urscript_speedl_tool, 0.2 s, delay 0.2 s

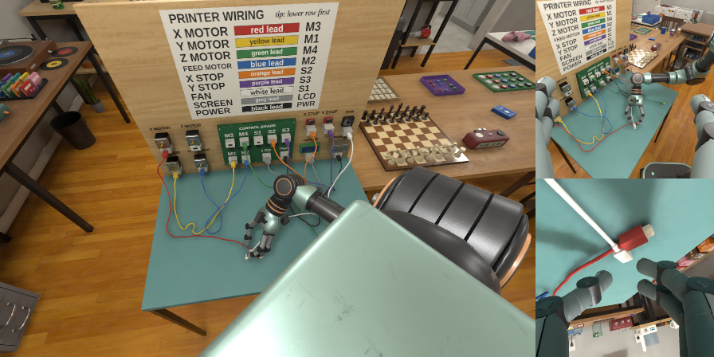R -53 704 287, -49 75 -45, 49 -19 -85, 23, tips 0 -21 146, 12 20 147, -12 20 147. L -351 192 113, 70 29 65, 68 0 -73, 126, tips 0 75 145, 12 -74 147, -12 -74 147. Base. Camera 746, 0 78 62, 100 0 0

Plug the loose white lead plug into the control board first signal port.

speedl(in_tool([0.030, -0.011, 0.023, 0.02, 0.09, -0.02]), a=5) # right
rq_move(207) # right
set_thumb([0.000, 0.000, 0.000]) # right
set_index([0.000, 0.000, 0.000]) # right
set_middle([0.000, 0.000, 0.000]) # right
speedl(in_tool([-0.001, 0.001, -0.003, 0.00, 0.00, 0.00]), a=5) # left
rq_move(0) # left
set_thumb([0.000, 0.000, 0.000]) # left
set_index([0.000, 0.000, 0.000]) # left
set_middle([0.000, 0.000, 0.000]) # left
set_base([0.000, 0.000, 0.00])
